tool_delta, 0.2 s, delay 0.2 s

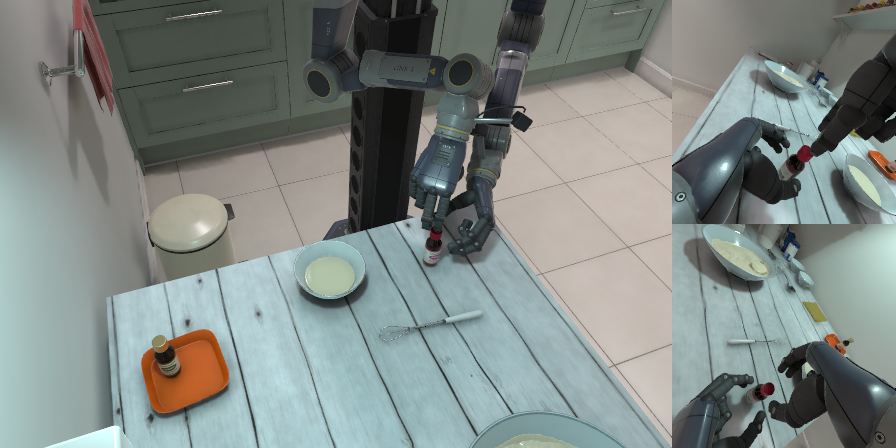R 186 657 657, 0 100 0, -43 0 -90, 42, tips 15 18 124, 24 75 125, 6 76 125, -10 40 66, -21 39 60. L 209 726 667, -79 42 -45, -49 0 87, 47, tips 15 -15 125, 24 -77 126, 6 -77 125, -10 -40 66, -21 -39 60. Camera 786, 0 72 69, 100 0 0

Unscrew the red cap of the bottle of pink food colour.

R502501518500500500501t500500500i500500500m500500500r500500500l500500500 L499500526500500500496t500497500i500500500m501501500r499500500l500500500
